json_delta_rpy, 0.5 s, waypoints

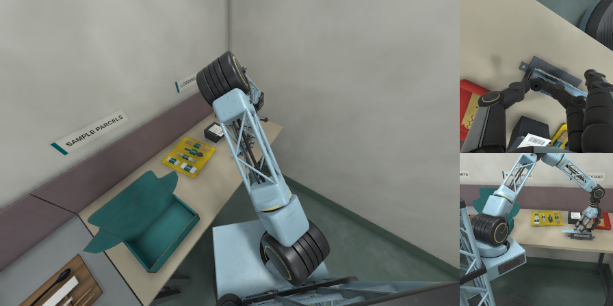R 760 -60 82, 1 1 -100, -93 36 -1, 19, tips 0 -23 176, 30 100 175, 0 20 177, -30 99 175. Camera 16 191 818, 63 -10 -77, -15 -99 0

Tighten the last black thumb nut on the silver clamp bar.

{"arm": {"position": {"x": -0.8, "y": 0.3, "z": 4.6}, "rotation": {"roll": -0.4, "pitch": 0.2, "yaw": 39.4}, "grip": 0.16, "thumb": {"thumb_x": 0.0, "thumb_y": -2.9, "thumb_z": -0.5}, "index": {"index_x": 0.0, "index_y": -0.3, "index_z": 0.2}, "middle": {"middle_x": 0.0, "middle_y": 2.6, "middle_z": 0.0}, "ring": {"ring_x": 0.0, "ring_y": -0.3, "ring_z": 0.1}}}
